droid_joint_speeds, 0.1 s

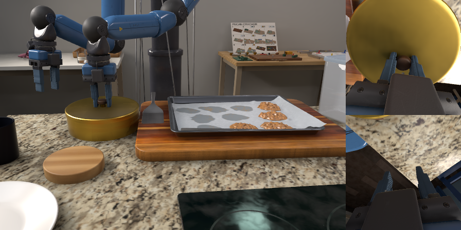R joints 37 -2 118 0 -109 -97, 358 -429 111, 8 -7 -99, 86 -50 11, 52. L joints -50 41 48 0 -89 49, 456 -232 82, 0 0 -100, -2 -100 0, 30. Torso joints 845. Base. Camera 1324 -80 369, -93 8 -36, 8 100 0

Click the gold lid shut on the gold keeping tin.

[0.00, 0.00, 0.00, 0.00, 0.00, 0.00, 0.44, 0.00, -0.01, -0.08, 0.00, 0.09, 0.00, 1.00, 0.000, 0.000, 0.000, 0.00]
